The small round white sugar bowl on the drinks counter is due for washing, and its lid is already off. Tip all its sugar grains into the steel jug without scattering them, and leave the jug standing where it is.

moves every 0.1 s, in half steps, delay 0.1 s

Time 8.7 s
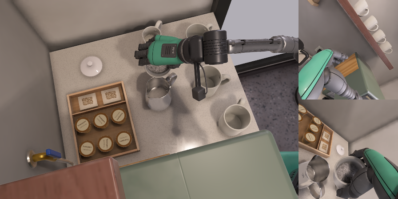C572 R500678335491595528401487511079t515501624i521593625m504596625r487592621l473589609e604666337 L590600157441503581581498559096t515512623i521394624m504394625r487393622l472396602e670678140

hold
hold
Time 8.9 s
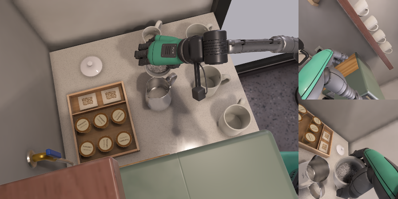C572 R500679335491595528401487511079t515501624i521593625m504596625r487592621l473589609e604666337 L590600157441503581581498559096t515512623i521394624m504394625r487393622l472396602e670678140

hold
hold
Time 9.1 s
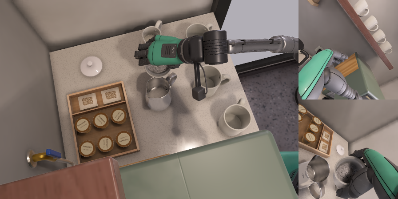C572 R500679335491595528401487511079t515501624i521593625m504596625r487592621l473589609e604666337 L590600157441503581581498559096t515512623i521394624m504394625r487393622l472396602e670678140

hold
hold
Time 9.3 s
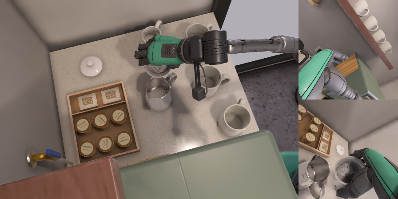C572 R500679335491595528401487511079t515501624i521593625m504596625r487592621l473589609e604666337 L590600157441503581581498559096t515512623i521394624m504394625r487393622l472396602e670678140

hold
hold
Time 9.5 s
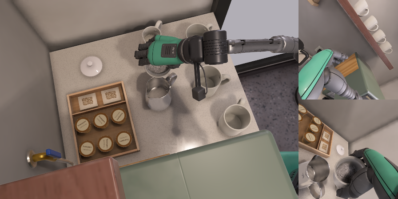C572 R500679335491595528401487511079t515501624i521593625m504596625r487592621l473589609e604666337 L590600157441503581581498559096t515512623i521394624m504394625r487393622l472396602e670678140

hold
hold
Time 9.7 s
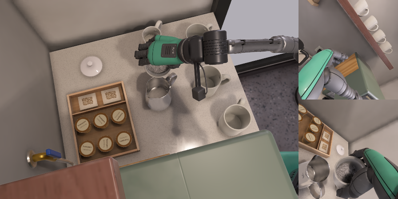C572 R500679335491595528401487511079t515501624i521593625m504596625r487592621l473589609e604666337 L590600157441503581581498559096t515512623i521394624m504394625r487393622l472396602e670678140

hold
hold
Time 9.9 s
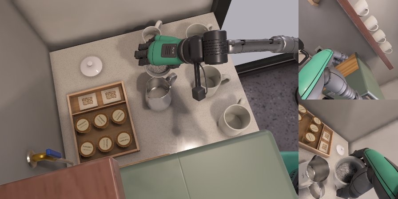C572 R500679335491595528401487511079t515501624i521593625m504596625r487592621l473589609e604666337 L590600157441503581581498559096t515512623i521394624m504394625r487393622l472396602e670678140

R502498499507498499500
R500500497513494500500
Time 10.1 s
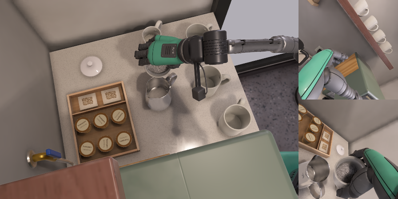C572 R500679335491595529401487511079t515501624i521593625m504596625r487592621l473589609e604666337 L590600157441503581581498559096t515512623i521394624m504394625r487393622l472396602e670678140

R499502496523490499500
R498504494530488498500
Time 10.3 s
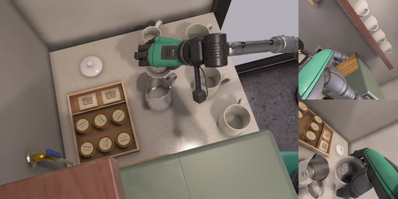C572 R500679335491594534401487508079t515501624i521593625m504596625r487592621l473589609e605666338 L590600157441503581581498559096t515512623i521394624m504394625r487393622l472396602e670678140

R496506493537486497500
R495508491538486499500
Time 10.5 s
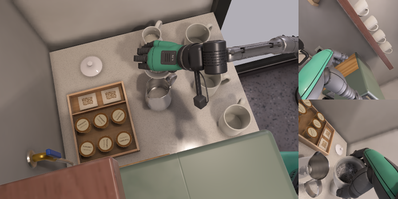C572 R499679335490589544401488502079t515501624i521593625m504596625r487592621l473589609e605665339 L590600157441503581581498559096t515512623i521394624m504394625r487393622l472396602e670678140

R496508490538484499500
R498506489537484500500
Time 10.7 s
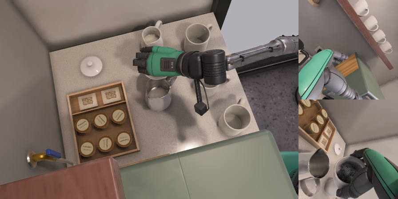C572 R498680334488583555401489495079t515501624i521593625m504596625r487591621l473589609e604663339 L590600157441503581581498559096t515512623i521394624m504394625r487393622l472396602e670678140

R499504490537486500500
R501504489534488500500
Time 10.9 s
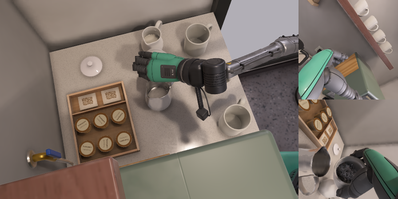C572 R498681334486577562401491490079t515501624i521593625m504596625r487591621l473589609e605662340 L590600157441503581581498559096t515512623i521394624m504394625r487393622l472396602e670678140

R501502489528490502500
R501502492524492503500
